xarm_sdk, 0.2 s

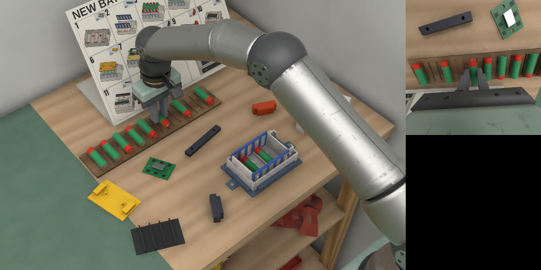R 710 61 44, 0 0 -100, -1 100 0, 17. Base. Camera -104 582 1065, 51 -41 -75, -63 -78 0
arm.set_servo_cartesian([709.6, 61.5, 43.9, -179.9, 0.1, -179.2])
arm.set_gripper_position(132)
base.move(0.0, 0.0, 0.0)

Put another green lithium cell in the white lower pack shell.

arm.set_servo_cartesian([686.1, 54.7, 76.9, -179.9, 0.0, -179.2])
arm.set_gripper_position(101)
